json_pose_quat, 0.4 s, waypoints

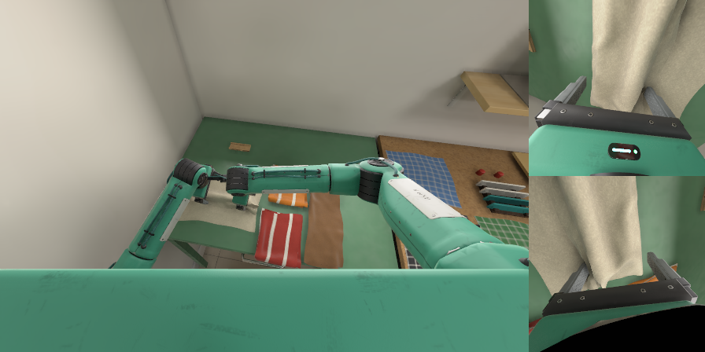R 521 72 818, 34 -2 -94, 92 -19 34, 110. L 548 219 818, 34 -1 -94, -92 19 -33, 110. Base. Head 0 55. Camera 127 1 1505, 57 0 -82, 0 -100 0
{"right": {"position": [0.521, 0.072, 0.818], "rotation": [0.116, 0.762, 0.624, 0.129], "gripper": 0.110}, "left": {"position": [0.548, 0.219, 0.818], "rotation": [0.127, -0.627, 0.760, -0.113], "gripper": 0.110}, "base": [0.000, 0.000, 0.000], "head": [0.000, 0.961]}

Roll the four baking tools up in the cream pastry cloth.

{"right": {"position": [0.530, 0.070, 0.818]}, "left": {"position": [0.556, 0.218, 0.818]}}
